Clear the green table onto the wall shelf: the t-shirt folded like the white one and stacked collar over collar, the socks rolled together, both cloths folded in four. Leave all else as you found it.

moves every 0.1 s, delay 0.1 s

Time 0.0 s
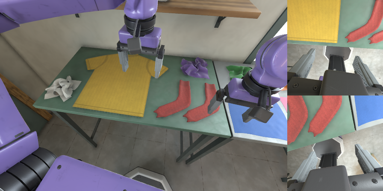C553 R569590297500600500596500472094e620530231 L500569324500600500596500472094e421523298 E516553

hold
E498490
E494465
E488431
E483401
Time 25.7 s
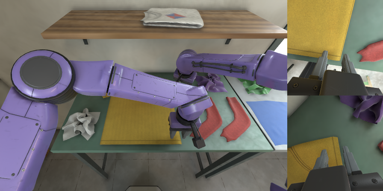C549 R556622376520593531585500447035e591543293 L536622303500600500600500500035e457541295 E500548

hold
hold
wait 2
R497502501 L498502500
R493506504 L494506500
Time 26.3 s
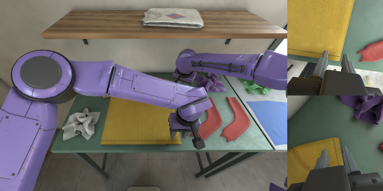C548 R556622376520593532585500447035e591543294 L536622303500600500600500500035e457541296 E500548

R491509506 L492509500
R492509505 L494508500
R495507503 L496506500
R498505501 L499504500
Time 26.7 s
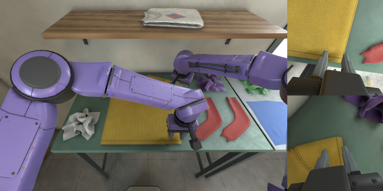C549 R554624378520593532584500447035e588545295 L534625303500600500600500499035e455542296 E500548

R500505500 L500504500
R500504500 L500504500
R500505500 L500504500
R500505500 L500504500
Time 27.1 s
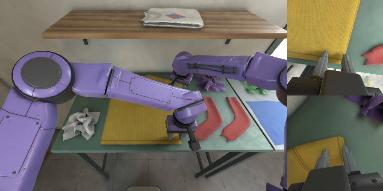C548 R554626378520593532584500447035e588545296 L534626303500600500600500500035e455543297 E500548

R500505499 L500504499
R500504499 L500504500
R500504500 L500504500
R500505500 L500503500
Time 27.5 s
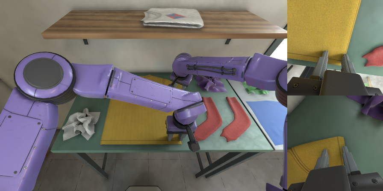C548 R554627378520593532585500447035e588546296 L534627303500600500600500500035e455543297 E500548

R500505500 L500503500
L500504500
R500504500
hold
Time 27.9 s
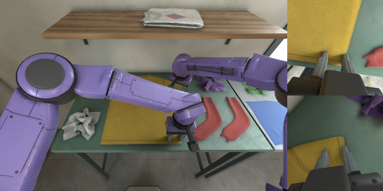C548 R554627378520593532585500447035e587546297 L534628303500600500600500499035e456544297 E500548

hold
R500504500500500500497 L500502500499500500497
R499503500 L499502500
L499503500
hold
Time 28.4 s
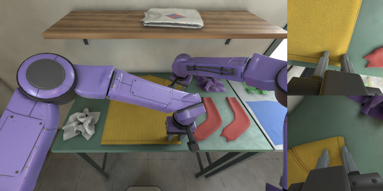C548 R554627378521592532584500447032e587546297 L534628303500600500600500500032e456544297 E500548

R499504500499500501496 L499502500500500500496
R499504501
L499503501
hold
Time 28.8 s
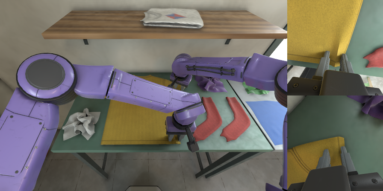C548 R553627378520593532584500446028e587546297 L534628303500600500600500499028e456544297 E500548

hold
R500503501500500500500
hold
hold
R500504501 L499502500
hold
L499503500
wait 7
R499503501
hold
R500504501
hold
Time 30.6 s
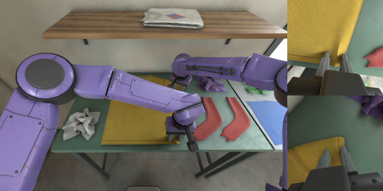C548 R553627378520593532585500447028e587546297 L534628303500600500600500499028e455544297 E500548

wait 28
R500503501500500500496 L499503501500500500496
R499504501
hold
L499503501
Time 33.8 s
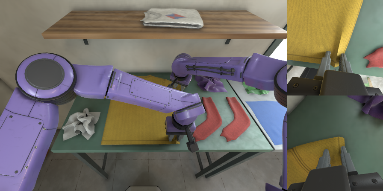C548 R553627378520593532585500447028e587546297 L534628303500600500600500499024e455544297 E500548

hold
hold
hold
hold
hold
hold
hold
hold
hold
hold
R500503501
hold
R500504501
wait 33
R500503501499500500496 L499502501499500500496
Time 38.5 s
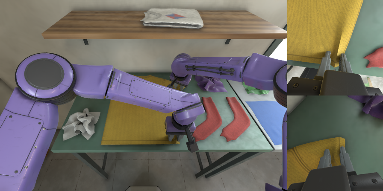C548 R553627378520592532585500447024e587546297 L534628303500600500600500499024e455544298 E500548

hold
R499504501 L499503501
hold
hold
R500504501
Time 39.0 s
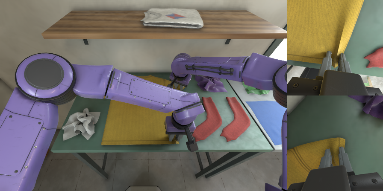C548 R553627378521593532585500447020e586546297 L534628304500600500600500499020e455544298 E500548

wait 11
R500503501
hold
R500504501
hold
hold
hold
hold
L499504501
hold
L499503501
hold
hold
hold
R500503501
hold
R500504501
hold
hold
hold
hold
hold
hold
hold
R500503501
hold
R500504501
hold
hold
hold
hold
hold
hold
R500503501
R500503501500500501496 L499504501500500500496
R500504501
R500504501 L498503501
R500504501500500500497
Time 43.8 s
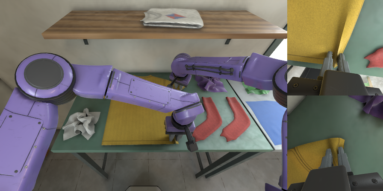C548 R553627378520593532585500447016e587546297 L534628304500600500600500499016e455544298 E500548

hold
hold
R500503501500500500497 L499503500500500501496
hold
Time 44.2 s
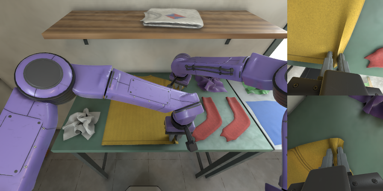C548 R553627378520593532585500447011e586546297 L533628304501600500600499499016e455544298 E500548

R499504501 L499503500
hold
R499504502499500500497 L499503501500500500497
L498503501
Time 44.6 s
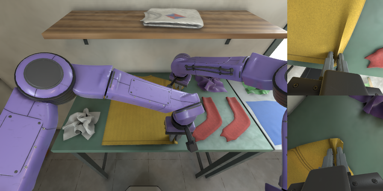C548 R553627378520592532585500447011e586546297 L533628303500600500600500499012e455544298 E500548

hold
hold
R500503501500500500497 L498504501499500500497
R499503501
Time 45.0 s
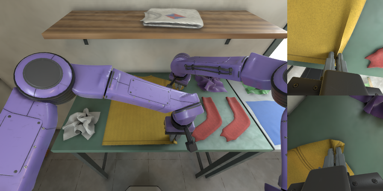C548 R552627379520593532585500447007e586546297 L533628304500600500600500499009e455544298 E500548

R499504501500500500504 L498503500
R500501501 L500500501500500500500
hold
L500501501500500500509
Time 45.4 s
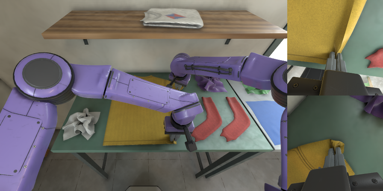C548 R552627379520593532585500447005e586546297 L533628303500600500600500499005e454544298 E500548

hold
L500501500
R500501500500500500495 L500501500500500500490
hold
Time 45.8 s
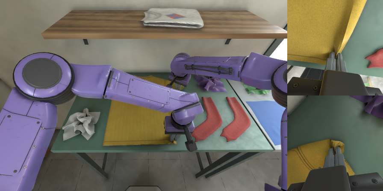C548 R552627379520593532585500447003e586546297 L533628303500600500600500500004e454544297 E500548

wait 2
R500498500501499499500 L500499500
R499495500503498499500 L500498500501500499500
R497491500505496498500 L499496500502500498500
R494487500507495497500 L499494500503500497500
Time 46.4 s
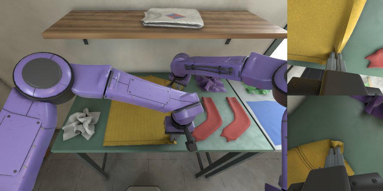C548 R552627378521592533585500448003e586545296 L533628303500600500600500500004e454544297 E500548

R492484499509493496500 L498491500504500496500
R490482499510492495500 L497490500504500496500
R488482499511492494500 L497490500504500495500
R487482499511491494500e498487493 L496491500504500495500
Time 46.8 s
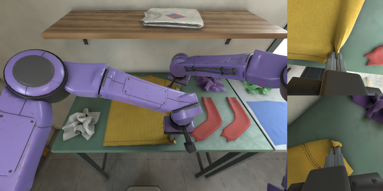C548 R550622378522587543589501454003e586540294 L532625303504600504600496500004e451541297 E500548

R485482499510491495500 L496492500504500495500
R484483499509490496500 L495493500504500494500
R482483499509489497500 L494493500503499494500
R479484498508487498500 L493493500503499493500
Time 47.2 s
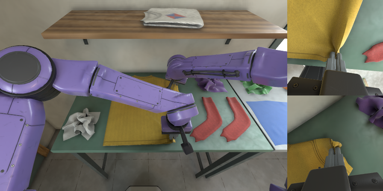C548 R545616378521581555593500463003e585536291 L531623303510599509600490499004e446539296 E500548

R477483498508487498500 L492494501503499492500
R475483498507486499500 L491494500503500492500
R474484499507486499500e501496497 L490494500503500492500
R472485499507486499500e500497498 L490494500503499492500
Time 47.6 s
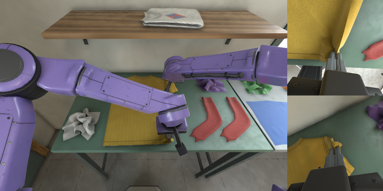C548 R538611377515576564597501477003e585534290 L528621303518598512598482500004e439539296 E500548

R472487499507487499500e499498499 L489495500503499492500
R471489499507487499500e497498500 L490496500503499492500
R472492499507487498500e496500501 L490497500502500492500
R473495499506487497500 L490498500502500492500
